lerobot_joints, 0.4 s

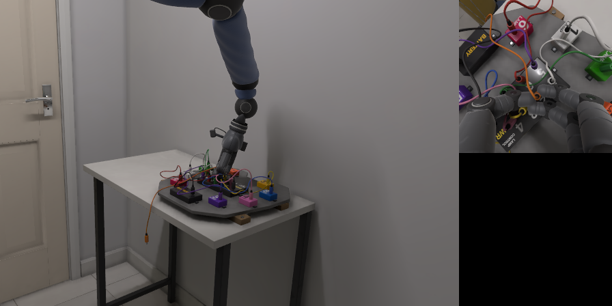R joints 81 50 -116 67 -64 23 92, 750 -527 873, -20 24 -95, 94 32 -11, 0, tips 0 -11 156, 15 12 159, -15 -2 155. Torso joints 914. Base. Camera -452 -1096 1335, 88 39 -27, 42 -91 6
{"j1.pos": 80.9, "j2.pos": 50.0, "j3.pos": -115.7, "j4.pos": 67.5, "j5.pos": -63.6, "j6.pos": 23.1, "j7.pos": 91.6, "grip.pos": 0, "thumb_x.pos": 0.0, "thumb_y.pos": -10.8, "thumb_z.pos": 156.5, "index_x.pos": 15.2, "index_y.pos": 12.1, "index_z.pos": 159.1, "middle_x.pos": -15.2, "middle_y.pos": -2.4, "middle_z.pos": 155.2, "t1.pos": 913.9, "forward.pos": 0.0, "left.pos": 0.0, "turn_left.pos": 0.0}

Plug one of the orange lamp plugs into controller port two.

{"j1.pos": 81.4, "j2.pos": 50.7, "j3.pos": -115.2, "j4.pos": 69.0, "j5.pos": -64.1, "j6.pos": 22.4, "j7.pos": 92.2, "grip.pos": 0, "thumb_x.pos": 0.0, "thumb_y.pos": 12.6, "thumb_z.pos": 140.5, "index_x.pos": 15.2, "index_y.pos": -10.9, "index_z.pos": 146.5, "middle_x.pos": -15.2, "middle_y.pos": -11.2, "middle_z.pos": 148.2, "t1.pos": 913.6, "forward.pos": 0.1, "left.pos": -0.1, "turn_left.pos": 0.0}
